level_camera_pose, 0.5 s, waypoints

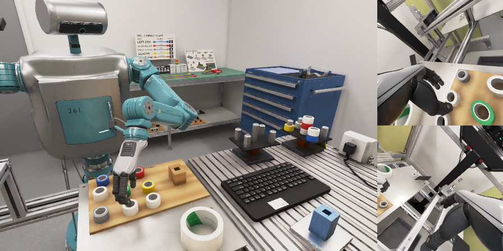R -436 113 398, 0 100 0, 43 0 -90, 96, tips 15 -12 123, 21 106 124, 4 106 125. L -160 377 459, 1 100 1, 9 -1 100, 47, tips 15 -16 125, 24 -78 126, 7 -78 126. Camera 453, 0 38 92, 100 0 0
R391528350500600500543500410096t500500500i500500500m500500500 L460594365501600501509499600047t500500500i500500500m500500500

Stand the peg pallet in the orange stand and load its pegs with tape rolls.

L460596364500600500509500600047
